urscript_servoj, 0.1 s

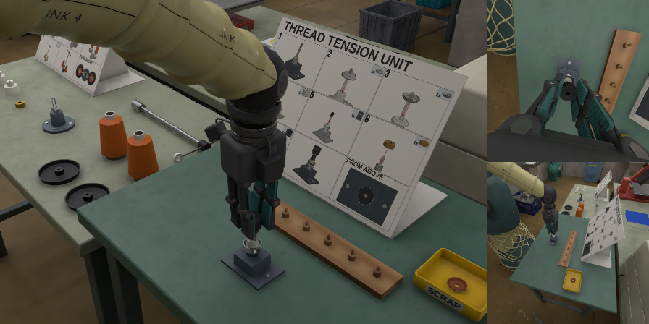R joints 158 16 14 108 -24 -55 120, 687 -214 106, 1 1 -100, 99 -15 1, 24. Torso joints 430. Camera 251 -683 620, 56 63 -54, 75 -67 0
servoj([2.7544, 0.2777, 0.2485, 1.8800, -0.4191, -0.9652, 2.1011])
rq_move(200)
set_torso([0.430])

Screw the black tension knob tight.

servoj([2.7555, 0.2763, 0.2500, 1.8810, -0.4172, -0.9654, 2.1022])
rq_move(166)
